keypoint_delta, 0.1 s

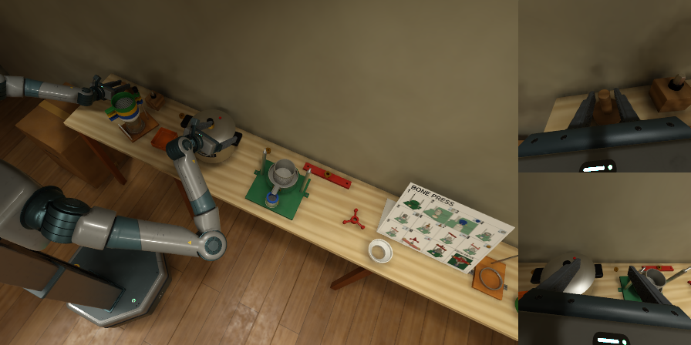R -102 1064 725, 47 57 67, 82 0 -58, 115. L -669 1326 1194, 38 50 78, 90 0 -44, 45. Base. Camera 1411, 4 89 45, 100 -5 0

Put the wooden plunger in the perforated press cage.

R500500500 L502507503499500501499500501 B500500500
